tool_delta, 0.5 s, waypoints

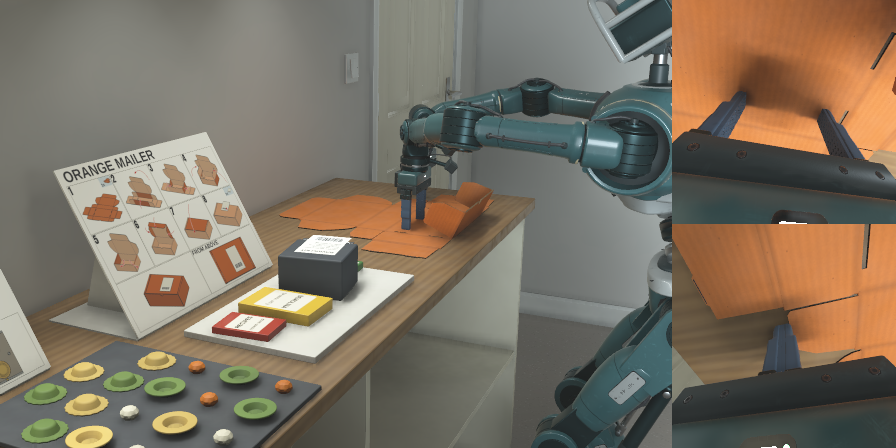R 225 536 2202, 1 100 2, -43 2 -90, 0. L 183 533 1953, -1 100 0, -41 0 -91, 90. Base. Camera 548, 0 27 96, 100 0 0

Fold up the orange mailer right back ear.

R500511475470500500501 L500500512501501500500 B500500500
